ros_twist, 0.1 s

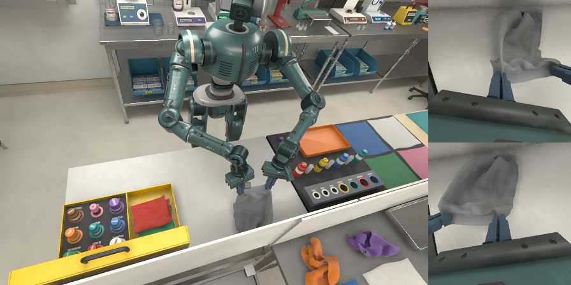R 580 -86 111, 28 16 -95, 21 -97 -10, 3. L 582 47 107, 27 -19 -95, -33 -94 9, 2. Base. Camera 931 -417 961, -57 27 -77, 27 95 13

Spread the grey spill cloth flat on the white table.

right_twist: {linear: {x: -0.016, y: -0.008, z: 0.160}, angular: {x: 0.14, y: 0.05, z: -0.48}}
right_gripper: {position: 0.003}
left_twist: {linear: {x: -0.013, y: 0.005, z: 0.131}, angular: {x: -0.08, y: 0.07, z: 0.56}}
left_gripper: {position: 0.003}
cmd_vel: {linear: {x: 0.000, y: 0.000}, angular: {z: 0.00}}
